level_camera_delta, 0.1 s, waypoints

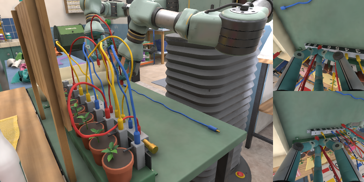R -178 160 809, 9 91 -42, 17 -43 -89, 2, tips 0 -8 145, 9 3 146, -9 3 146. L -63 212 676, -36 91 22, 78 42 -46, 2, tips 0 7 145, 9 -4 146, -9 -4 147. Base. Camera 348, -2 38 93, 100 5 0

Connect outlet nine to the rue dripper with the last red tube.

R436505446505499502498t500502498i494498497m507498497 L403506546496501497498t500498499i493503496m508503496 B500500500
